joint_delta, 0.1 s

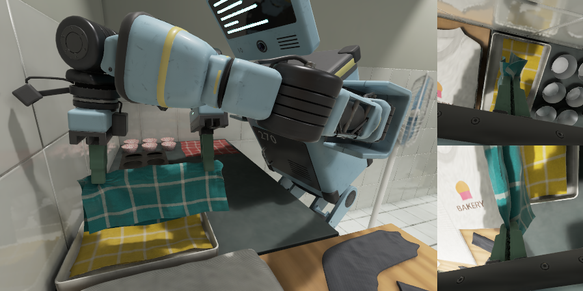R joints 130 -6 -78 77 92 -83 97, 476 178 191, 8 33 -94, -19 -92 -34, 3. L joints 133 16 -83 56 -90 97 -152, 670 136 190, 10 -2 -99, -21 -98 0, 2. Torso joints 317. Base. Camera 646 528 357, -46 -83 -30, -88 48 3

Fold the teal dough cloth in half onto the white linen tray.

R496491499473498501480502 L499486497457495494471498
